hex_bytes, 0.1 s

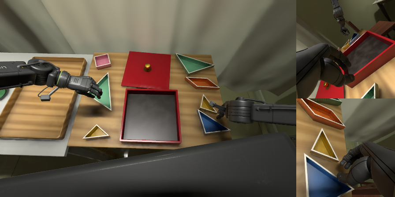R 324 592 231, -9 99 -11, 62 15 77, 16, tips 13 25 104, 20 53 105, 5 54 105, -9 34 55, -18 33 50. L -219 510 283, 32 95 0, -95 32 4, 17, tips 13 -24 105, 20 -54 105, 5 -54 105, -8 -34 56, -17 -33 50. Base. Head -9 62. Camera 1570, 0 88 47, 100 0 0

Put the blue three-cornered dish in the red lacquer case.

7FC80882C800800800CCF8008008008008008008008008008008008008008008008F784B8867BE85A95ACA2800800800800800800800800800800800800800800800800800800800800
